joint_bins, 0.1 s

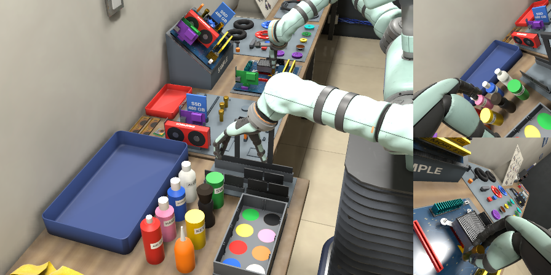R joints 116 79 -116 109 103 -100 162, 527 -385 62, 0 1 -100, 24 -97 -1, 11, tips 12 27 104, 20 50 105, 6 52 105. L joints 70 128 -47 123 -90 66 -173, 425 407 233, -6 0 -100, -100 -1 6, 81, tips 13 10 103, 18 -89 104, 3 -90 105. Torso joints 159. Base. Camera 215 1151 841, 30 -76 -58, -94 -34 -4

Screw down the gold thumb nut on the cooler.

140 118 110 120 143 134 140 39 128 128 128 128 128 128 128 128 128 128 128 128 128 128 128 128 255 128 128 128 128 128 128 128 128 128 128 128 128 128
